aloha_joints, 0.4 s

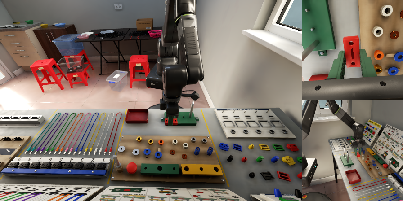R joints -24 42 91 0 46 -83, 526 134 858, 0 0 -100, 96 29 0, 25. Torso joints 435. Base. Camera 929 207 1318, -71 -28 -64, -33 94 -5
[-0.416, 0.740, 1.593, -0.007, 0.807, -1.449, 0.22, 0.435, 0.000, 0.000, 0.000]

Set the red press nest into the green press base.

[-0.559, 0.686, 1.811, 0.001, 0.646, -1.312, 0.00, 0.435, 0.000, 0.000, 0.000]
